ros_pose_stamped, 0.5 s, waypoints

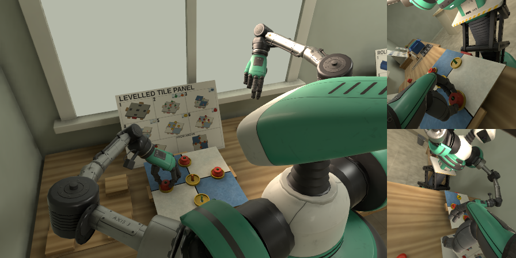R 513 -343 276, 1 0 -100, -63 78 -1, 42, tips 15 18 124, 23 75 125, 6 75 125, -10 40 66, -22 39 59. L 463 101 80, 2 0 -100, 59 81 1, 22, tips 13 -27 124, 24 -63 126, 6 -65 125, -10 -43 57, -22 -42 52. Base. Camera -136 375 798, 67 -44 -60, -55 -84 0
right_pose: {position: {x: 0.5127, y: -0.3427, z: 0.2758}, orientation: {x: -0.333, y: 0.943, z: -0.002, w: 0.004}}
right_gripper: {position: 0.0421}
right_thumb: {thumb_x: 0.0147, thumb_y: 0.0183, thumb_z: 0.1244}
right_index: {index_x: 0.0232, index_y: 0.0754, index_z: 0.1251}
right_middle: {middle_x: 0.0061, middle_y: 0.0754, middle_z: 0.1252}
right_ring: {ring_x: -0.0098, ring_y: 0.0403, ring_z: 0.0659}
right_little: {little_x: -0.0215, little_y: 0.0394, little_z: 0.0594}
left_pose: {position: {x: 0.4627, y: 0.1006, z: 0.0803}, orientation: {x: 0.310, y: 0.951, z: 0.001, w: 0.010}}
left_gripper: {position: 0.0217}
left_thumb: {thumb_x: 0.0131, thumb_y: -0.0273, thumb_z: 0.1240}
left_index: {index_x: 0.0242, index_y: -0.0633, index_z: 0.1256}
left_middle: {middle_x: 0.0060, middle_y: -0.0647, middle_z: 0.1247}
left_ring: {ring_x: -0.0100, ring_y: -0.0428, ring_z: 0.0568}
left_little: {little_x: -0.0218, little_y: -0.0417, little_z: 0.0516}
base: {forward: 0.0000, left: 0.0000, turn_left: 0.000}

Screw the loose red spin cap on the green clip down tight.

right_pose: {position: {x: 0.5121, y: -0.3420, z: 0.2761}, orientation: {x: -0.333, y: 0.943, z: -0.002, w: 0.004}}
right_gripper: {position: 0.0417}
right_thumb: {thumb_x: 0.0146, thumb_y: 0.0184, thumb_z: 0.1244}
right_index: {index_x: 0.0233, index_y: 0.0749, index_z: 0.1251}
right_middle: {middle_x: 0.0060, middle_y: 0.0758, middle_z: 0.1252}
right_ring: {ring_x: -0.0098, ring_y: 0.0404, ring_z: 0.0658}
right_little: {little_x: -0.0211, little_y: 0.0392, little_z: 0.0594}
left_pose: {position: {x: 0.4596, y: 0.1029, z: 0.0781}, orientation: {x: 0.755, y: 0.656, z: 0.006, w: 0.000}}
left_gripper: {position: 0.0071}
left_thumb: {thumb_x: 0.0196, thumb_y: -0.0533, thumb_z: 0.1151}
left_index: {index_x: 0.0215, index_y: -0.0471, index_z: 0.1199}
left_middle: {middle_x: 0.0060, middle_y: -0.0508, middle_z: 0.1203}
left_ring: {ring_x: -0.0100, ring_y: -0.0428, ring_z: 0.0558}
left_little: {little_x: -0.0218, little_y: -0.0417, little_z: 0.0506}
base: {forward: 0.0000, left: 0.0001, turn_left: 0.000}
